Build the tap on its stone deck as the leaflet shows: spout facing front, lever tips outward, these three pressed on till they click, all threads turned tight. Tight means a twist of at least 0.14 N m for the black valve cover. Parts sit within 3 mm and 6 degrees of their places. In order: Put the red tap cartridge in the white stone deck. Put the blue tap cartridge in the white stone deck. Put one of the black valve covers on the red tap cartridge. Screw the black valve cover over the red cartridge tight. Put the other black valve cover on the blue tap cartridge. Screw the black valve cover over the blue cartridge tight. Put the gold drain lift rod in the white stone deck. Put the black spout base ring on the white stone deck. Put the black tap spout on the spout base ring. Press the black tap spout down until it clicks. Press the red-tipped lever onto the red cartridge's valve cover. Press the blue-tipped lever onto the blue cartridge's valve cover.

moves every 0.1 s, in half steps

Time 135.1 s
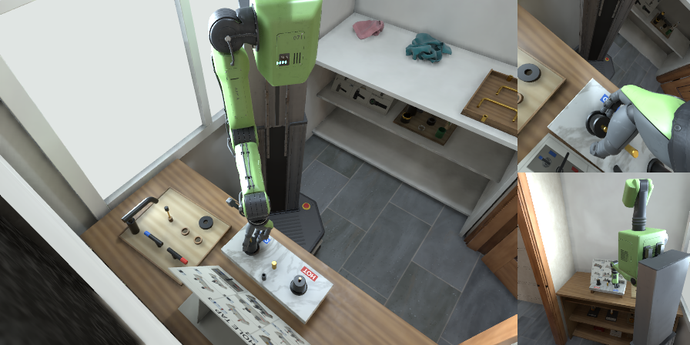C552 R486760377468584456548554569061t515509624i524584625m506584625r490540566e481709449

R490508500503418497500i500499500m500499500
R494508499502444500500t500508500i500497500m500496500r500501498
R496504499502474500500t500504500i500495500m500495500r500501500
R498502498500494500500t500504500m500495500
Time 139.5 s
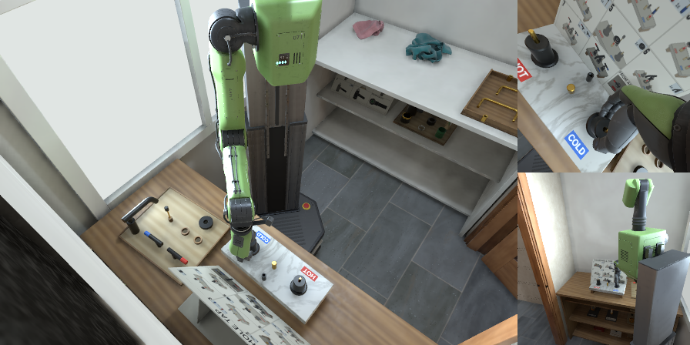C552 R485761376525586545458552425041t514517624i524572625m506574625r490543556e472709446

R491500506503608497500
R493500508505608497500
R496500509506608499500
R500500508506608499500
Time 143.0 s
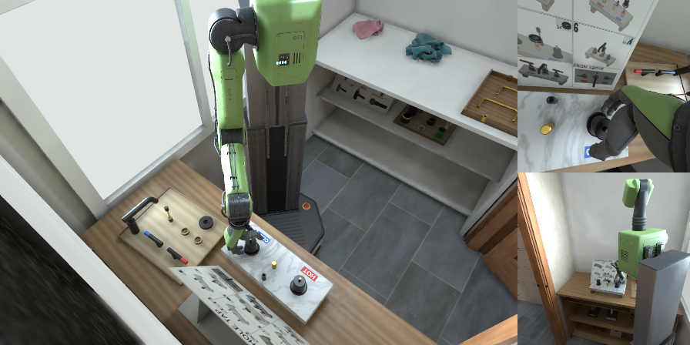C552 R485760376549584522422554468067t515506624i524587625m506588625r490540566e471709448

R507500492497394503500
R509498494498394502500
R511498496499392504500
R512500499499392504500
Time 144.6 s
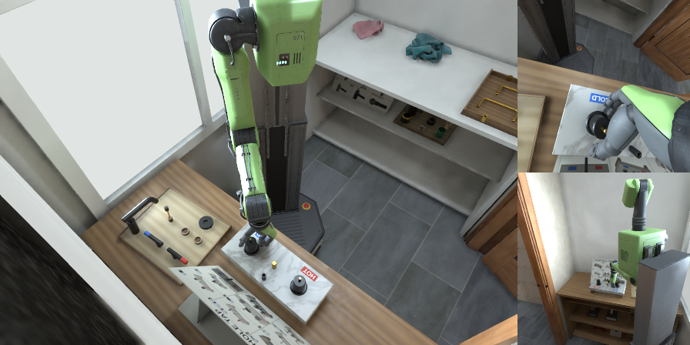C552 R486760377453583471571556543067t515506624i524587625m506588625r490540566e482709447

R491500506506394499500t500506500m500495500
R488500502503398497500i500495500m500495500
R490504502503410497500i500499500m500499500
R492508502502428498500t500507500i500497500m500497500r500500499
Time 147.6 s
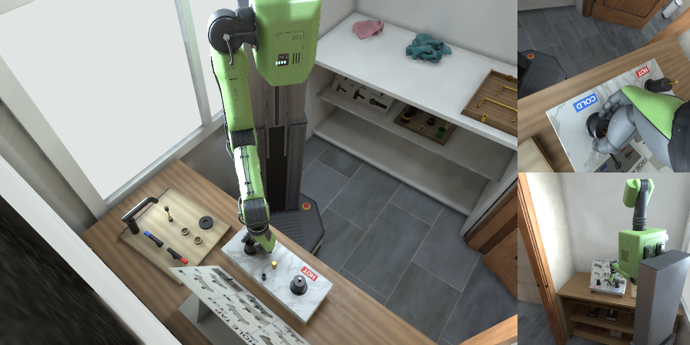C552 R487762377447583515578555470042t514516624i523572625m506574625r490543555e481708444

R491498488495608497500
R490498490495608497500
R486498491497608497500t504518497
R486498493499608496500t505518497i499496499m500494498
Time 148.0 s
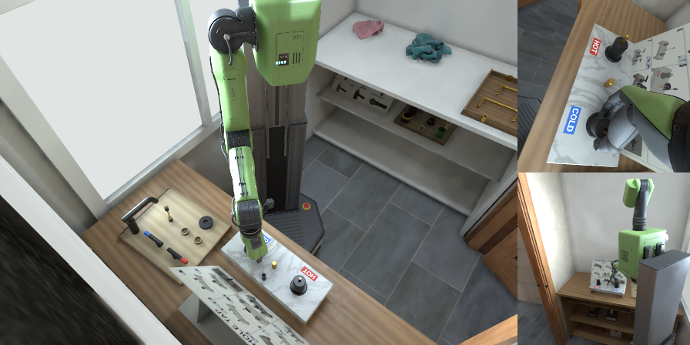C552 R486762376476585546532552421041t512517624i524572625m506574625r490543555e477708444

R487500495499610496500m500493498
R485500499501608496500
R486500501501608496500t505517497
R488500502503608497500
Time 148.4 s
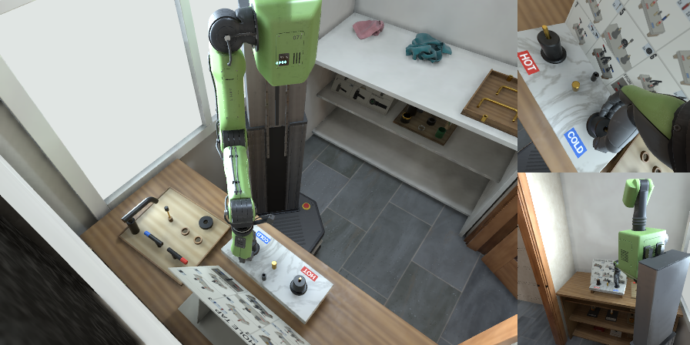C552 R485762376520586547466551421041t514518624i523573625m506575625r490543555e472709446

R489500504503608497500
R491502506503608497500
R495500507506608499500
R498500509506608499500
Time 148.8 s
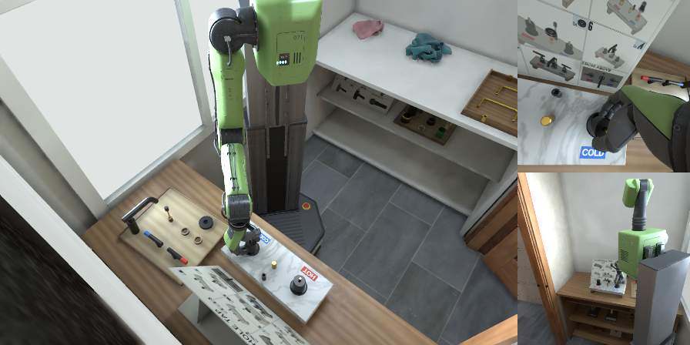C552 R485762376550584518420554472041t516518624i523573625m506575625r490543555e470710449

R500502508504606499500
R504502509504606499500
R506500509504606501500
R508500509504606501500
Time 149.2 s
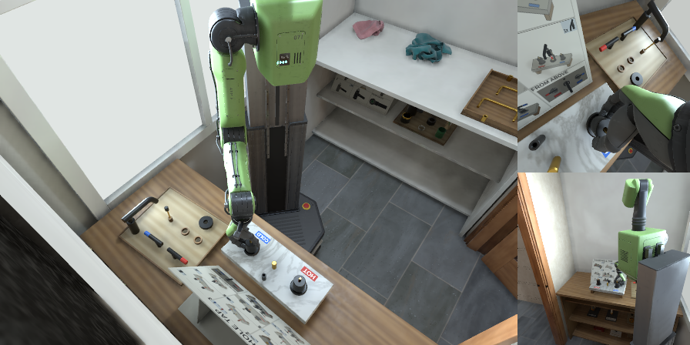C552 R484762377549585478425553539041t515518624i523573625m506575625r490543555e472710451

R510500508502604502500
R511500506500592502500
R511500504500572502500
R507500503500540500500
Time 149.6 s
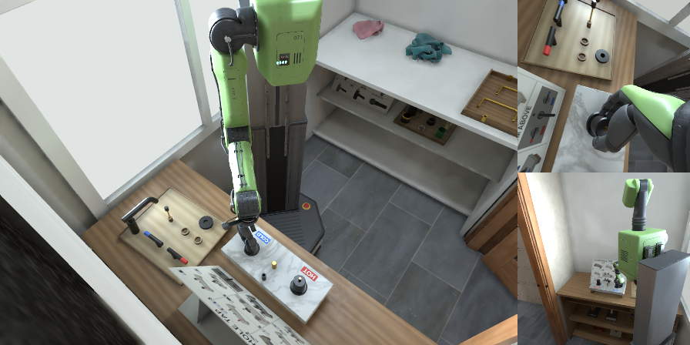C552 R485762377526586455461551577041t515519624i523574625m506576625r490543555e476710451

R504502501498514500500
hold
R502500500
Rt501511498m500493499
Rt500504500i500498500m500498500
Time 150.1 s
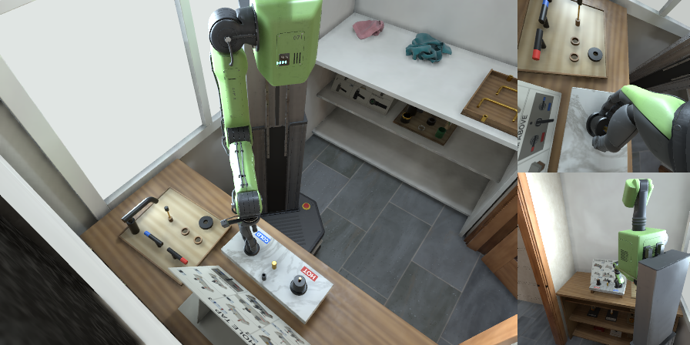C552 R485762377520586453471551581042t515518624i524574625m506576625r490543555e477710451

Rt500499500i500501500m500501500
Rt500498500i500502500m500502500
Rt500497500i500503500m500504500
Rt500496500i500504500m500505500
Rt500495500i500506500r500498504
R502500500500500500500i500504500r500499505
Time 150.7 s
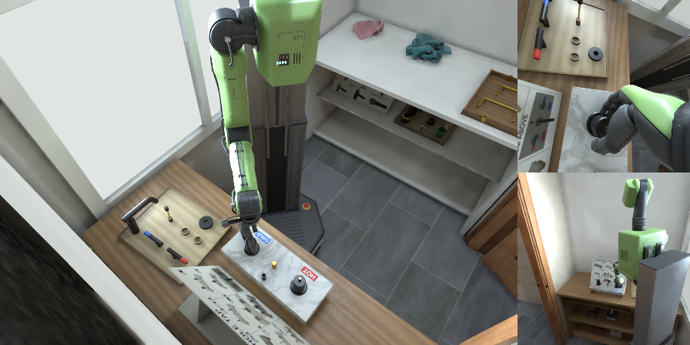C552 R485762377520585452471552580052t515514624i524579625m506581625r490542556e477710451

Ri500503500r500500506
R500502502i500503500m501500500r500499506
R500500502500494500500t500497500i500506500m501503500
R498496498500470500500t500494500i500510500m500506500r500499503
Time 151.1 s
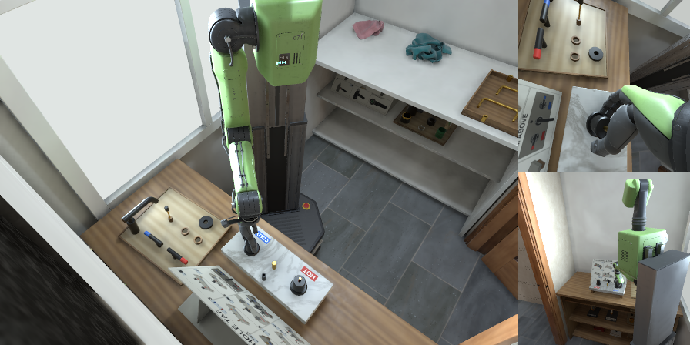C552 R485762377521586453469552580056t515511624i524583625m506582625r490541564e477710452

R495492495500442498500i500506500
R492494493500416498500i500502500m500503500
R492498493500400498500i500499500
R494500491498392498500
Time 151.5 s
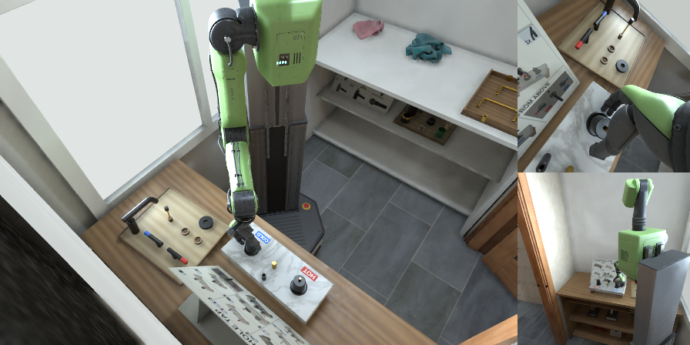C552 R485761377545585473431553549067t515506624i524588625m506587625r490541565e473710451

R496500491496390499500
R498500490496390499500
R502500489498390500500
R504500489498390500500
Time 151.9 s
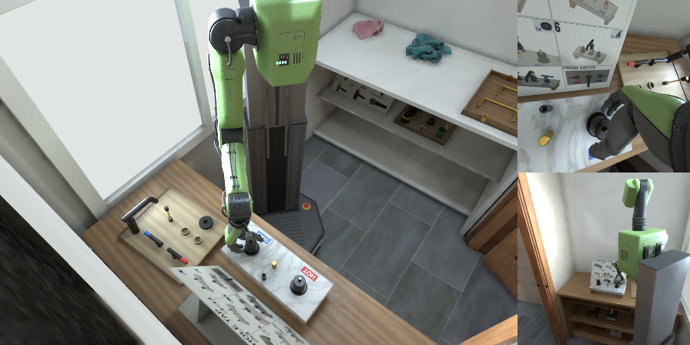C552 R485761376552584514418554481067t515506624i524588625m506587625r490541565e471710449

R506498491496390501500
R509498494497390503500
R511498496497390503500
R511500496499388504500
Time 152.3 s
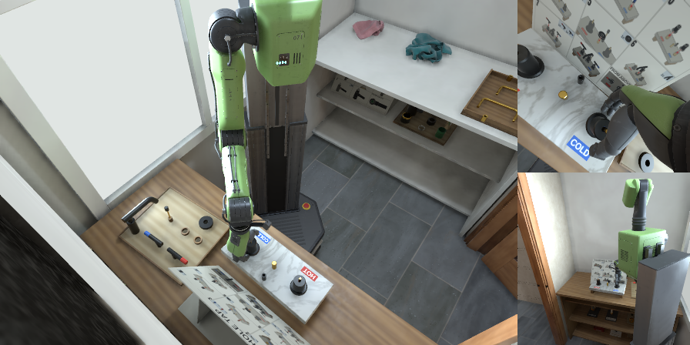C552 R485761376529585544452552430067t515506624i524588625m506587625r490541565e472709445

R512500499499388504500
R513500501499390504500
R511502504501390506500
R511500506501388506500
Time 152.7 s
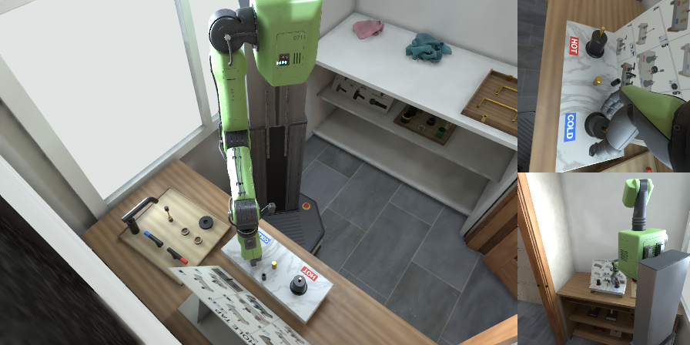C552 R486761376478585547527552419067t515506624i524588625m506587625r490541565e476708443

R512500508503388505500
R508500509505388505500
R506500509505388503500
R504500509505390503500
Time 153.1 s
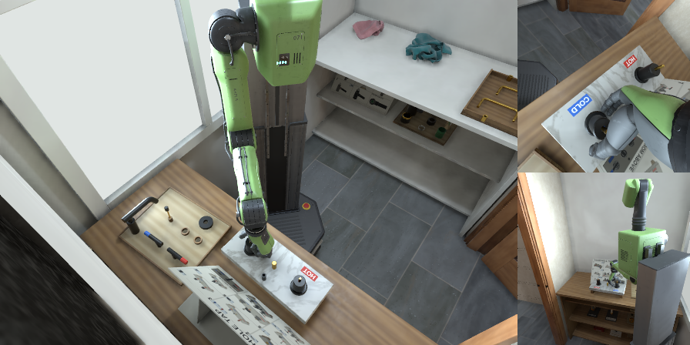C552 R486761376447583516577555468067t515506624i524588625m506587625r490541565e480708444

R501500512505390503500t500504500i500496500m500496500
R498500511506388501500t500505500i500495500m500495500
R496500509506392501500t500505500i500495500m500495500
R495504507506406499500t500502500i500499500m500499500
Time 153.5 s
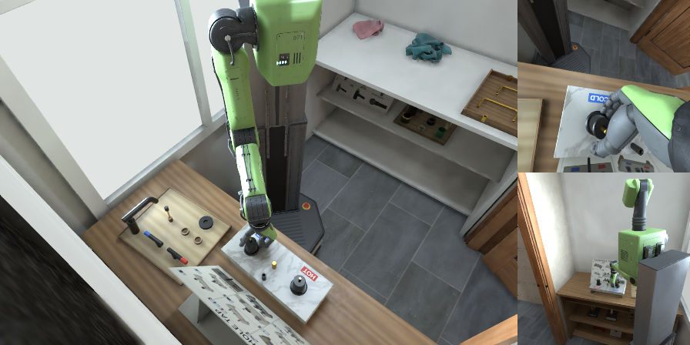C552 R486761377451583473574556537058t515510624i524583625m506583625r490541565e482709447

R497510505504426499500t500509499i500496500m500496499r500500499
R498506500502458500500t500504500i500495500m500495500r500500501
R498502498500486500500t500504500i500495500m500495500
R498500498500498500500t500499500i500495500m500496500
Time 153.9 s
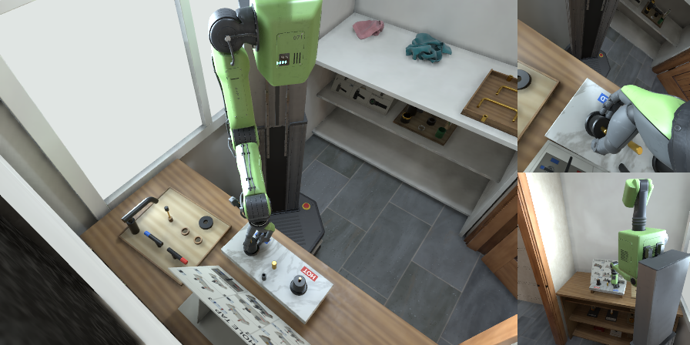C552 R487762377463584460556555562050t515515624i524580625m506579625r490541566e482709449

Ri500495500m500495500
Ri500495500m500495500
Ri500495500m500495500
Ri500494500m500501500
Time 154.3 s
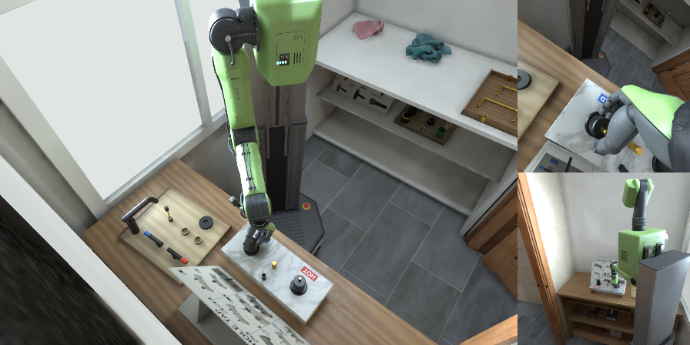C552 R487762377463584460556555562046t515514624i524576626m506574625r490541566e482709449

Ri500494500m500501500
Rt500506500i499497499m500497499r500500499
Rt500508500i499496499m500495499r500500498
Rr500500497
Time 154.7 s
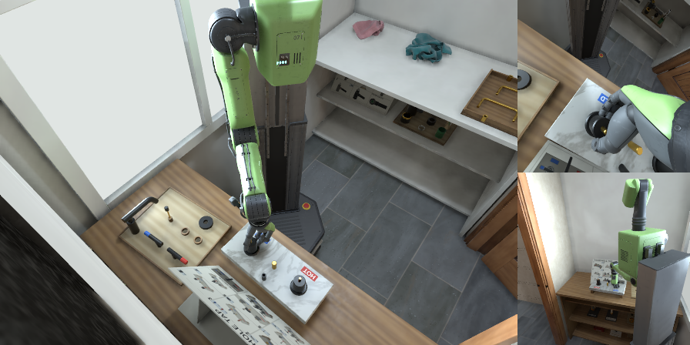C552 R487762377463584460556555562044t515516624i524574625m506574625r490541565e482709449

Rt500507499i500495499m500494499r500500497
Rt500508499i500494499
Rt501509499i499494499m500493498r500500498
R497502497500504500500t501511499i499494499r500501498
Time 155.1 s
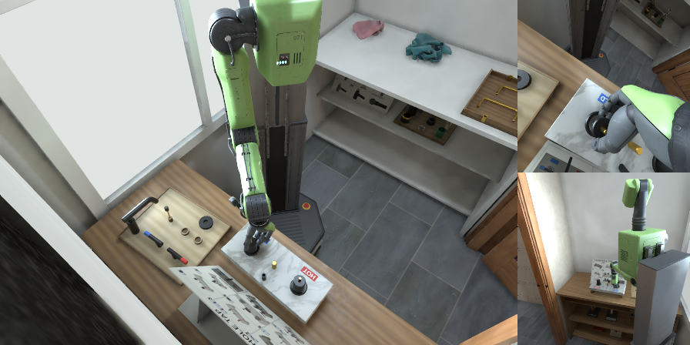C552 R487762377463584460557555562043t515516624i524574625m506574625r490541562e482709449

R499502496498530500500
R501500494496560501500t501513498i499493499m500492498r500501498
R500502490494586501500t501516498i499491499m500490498
R499502488494604501500t502517497i499490498m500489497
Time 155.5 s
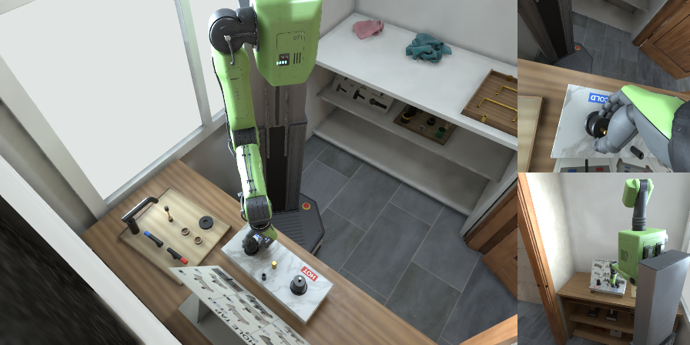C552 R487762377449583476576556533043t515516624i524573625m506574625r490542560e482709447

R498500488494610499500
R496500489494610499500t502520496i499490498m499489497r500500499
R492500490493612497500t503522496
R490500492495612497500t503523495r500500498
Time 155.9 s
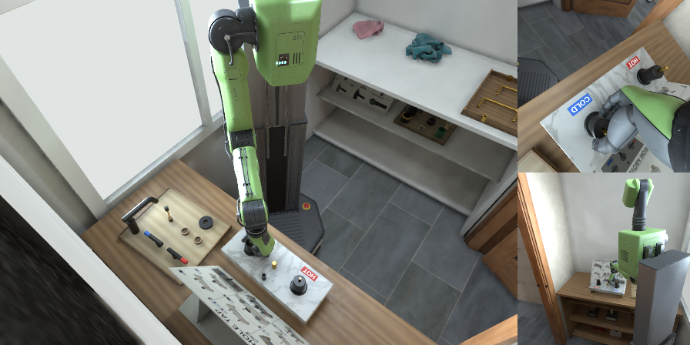C552 R486762376448583518575555463041t514516624i524572625m506572625r490542559e480708444

R491500494495612497500t503524495i498489498m500490497
R489500494497612497500t505525495m500489497r500501499
R489500496499612496500t506526494m500488496r500501499
R487500499499612496500t506527494i498488497
